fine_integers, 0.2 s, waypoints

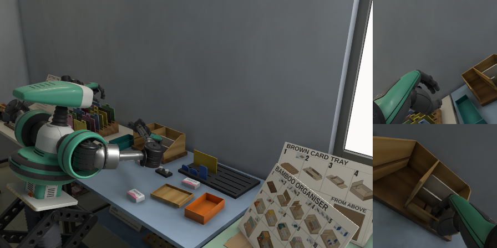R 646 -12 813, 7 0 -100, 99 -8 7, 1, tips 15 38 124, 23 54 126, 7 54 125, -10 43 56, -22 41 51. L 496 269 1097, 49 0 -87, -87 0 -49, 19, tips 15 -30 125, 23 -63 126, 7 -64 125, -10 -41 65, -22 -39 60. Base. Camera -561 -1324 1605, 71 62 -33, 67 -75 1
64640,-1237,81285,22724,20985,810,120,1451,3773,12395,2349,5356,12564,650,5430,12501,-996,4321,5569,-2178,4146,5076,49581,26939,109732,-19331,19332,-4993,1872,1503,-2984,12467,2334,-6334,12551,652,-6377,12543,-960,-4073,6548,-2172,-3886,5975,0,0,0

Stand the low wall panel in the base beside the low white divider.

64664,-1218,81268,22723,20986,808,0,1551,4473,12195,2348,4955,12464,650,5130,12401,-1008,4348,5548,-2139,4146,5075,49578,26928,109734,-19330,19333,-4992,1888,1519,-2989,12468,2333,-6369,12488,651,-6419,12537,-962,-4076,6553,-2156,-3880,5975,2,6,0
